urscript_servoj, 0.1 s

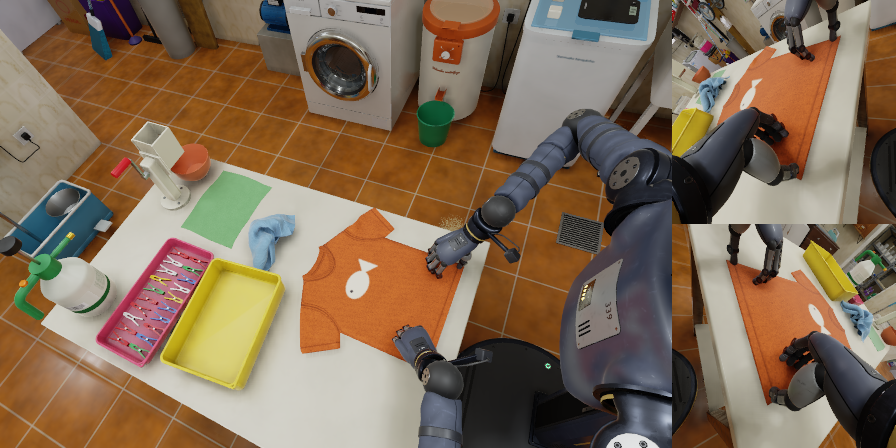R joints 20 62 -58 135 29 -54 31, 352 -156 896, 0 0 -100, 76 65 0, 44, tips 15 17 124, 21 76 125, 4 76 125, -12 77 122, -27 79 109. L joints 49 50 -86 129 31 -54 38, 370 77 897, 0 0 -100, -65 76 0, 44, tips 15 -17 125, 21 -77 125, 4 -76 125, -12 -77 122, -27 -79 109. Torso joints 778. Base. Camera 357 332 1879, 29 -45 -84, -92 -36 -12
servoj([0.3487, 1.0817, -1.0068, 2.3510, 0.5118, -0.9348, 0.5380]) # right
rq_move(138) # right
set_thumb([0.015, 0.017, 0.124]) # right
set_index([0.021, 0.076, 0.125]) # right
set_middle([0.004, 0.076, 0.125]) # right
set_ring([-0.012, 0.077, 0.122]) # right
set_little([-0.027, 0.079, 0.109]) # right
servoj([0.8542, 0.8764, -1.5016, 2.2486, 0.5324, -0.9392, 0.6624]) # left
rq_move(137) # left
set_thumb([0.015, -0.017, 0.125]) # left
set_index([0.021, -0.077, 0.125]) # left
set_middle([0.004, -0.076, 0.125]) # left
set_ring([-0.012, -0.077, 0.122]) # left
set_little([-0.027, -0.079, 0.109]) # left
set_torso([0.778])
set_base([0.000, 0.000, 0.0000])

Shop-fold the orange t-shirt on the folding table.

servoj([0.3470, 1.0782, -1.0089, 2.3430, 0.5102, -0.9305, 0.5351]) # right
rq_move(137) # right
set_index([0.021, 0.077, 0.125]) # right
set_middle([0.004, 0.077, 0.125]) # right
set_ring([-0.012, 0.078, 0.122]) # right
set_little([-0.027, 0.080, 0.109]) # right
servoj([0.8494, 0.8737, -1.5034, 2.2397, 0.5285, -0.9327, 0.6602]) # left
rq_move(136) # left
set_little([-0.027, -0.080, 0.109]) # left
